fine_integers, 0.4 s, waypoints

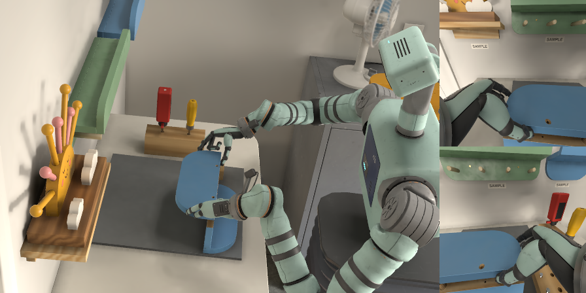R 491 -170 139, 30 63 -71, 90 -44 -1, 45, tips 9 4 105, 9 84 104, 5 38 53. L 493 66 140, 30 -63 -72, -90 -43 0, 46, tips 14 1 104, 13 -79 105, 6 -37 63. Base. Camera 479 1256 1174, 0 -82 -57, -99 -7 11
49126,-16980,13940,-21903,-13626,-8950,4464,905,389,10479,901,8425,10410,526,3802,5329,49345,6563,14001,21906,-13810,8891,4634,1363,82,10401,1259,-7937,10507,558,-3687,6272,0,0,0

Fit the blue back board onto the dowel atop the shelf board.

48866,-16393,13405,-21758,-13695,-8964,2959,1391,1888,10479,1321,6040,10626,525,3702,5453,48969,6211,13384,21722,-13889,8807,3103,1773,-1016,10484,1658,-5636,10607,542,-3633,6250,62,3,1
